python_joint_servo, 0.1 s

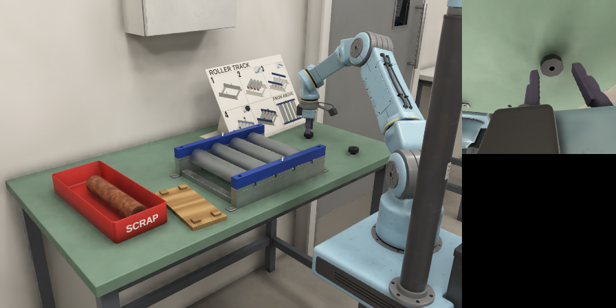R joints 36 50 19 74 -37 68 -62, 623 -270 38, 0 -1 -100, 51 -86 1, 48. Torso joints 479. Base. Camera -399 951 589, 71 -59 -38, -64 -77 -1
arm.servo_j([0.622, 0.880, 0.333, 1.297, -0.644, 1.189, -1.089])
arm.gripper.move(0.048)
torso.move(0.479)
base.move(0.000, 0.000, 0.000)

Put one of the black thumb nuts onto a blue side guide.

arm.servo_j([0.621, 0.905, 0.328, 1.302, -0.641, 1.153, -1.073])
